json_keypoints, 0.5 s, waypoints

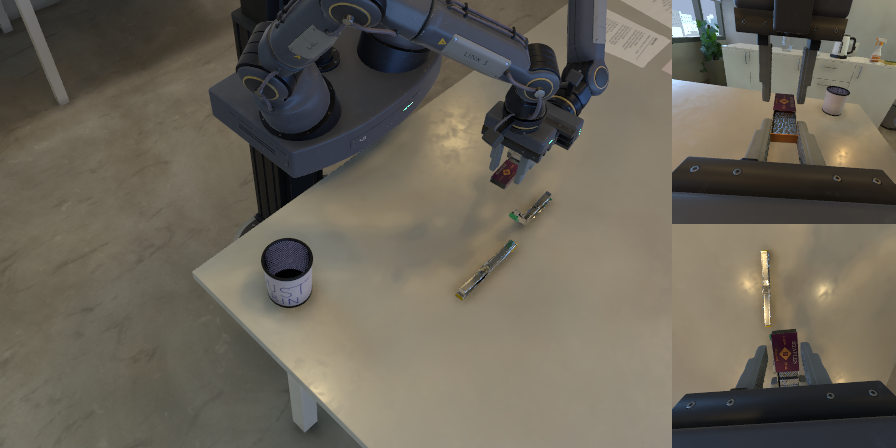R 478 -25 968, 0 0 -100, -100 -10 0, 40. L 470 38 948, 9 -98 -18, -100 -9 0, 29. Base. Camera 864 -846 1923, -43 43 -79, 71 70 0
{"right": {"points": [478.6, -25.0, 1088.1, 507.8, -22.2, 968.0, 448.4, -28.1, 968.2]}, "left": {"points": [459.4, 155.4, 969.7, 445.4, 35.7, 948.2, 494.2, 40.0, 948.1]}, "base": [0.0, 0.0, 0.000]}

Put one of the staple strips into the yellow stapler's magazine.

{"right": {"points": [479.4, 12.7, 1107.3, 481.8, 6.6, 987.0, 467.5, -7.3, 989.1]}, "left": {"points": [459.2, 154.6, 969.2, 448.3, 35.1, 947.7, 490.6, 38.8, 947.9]}, "base": [0.6, 0.0, 0.000]}
